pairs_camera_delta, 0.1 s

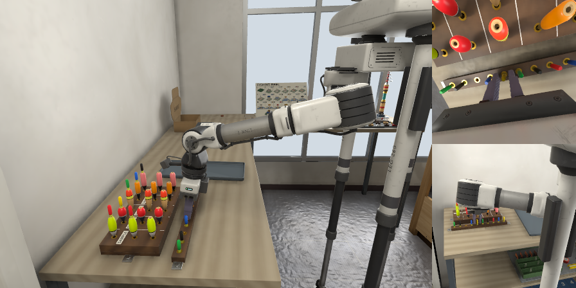R -81 198 722, -15 94 32, 7 -31 95, 21. Base. Camera 457, -2 -95 -32

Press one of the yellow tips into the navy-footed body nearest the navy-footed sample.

position x=+0 y=+0 z=+0 rotation rx=-0.1 ry=+0.0 rz=+0.1 grip=-21 | base forward=+0 left=+0 turn_left=+0.0
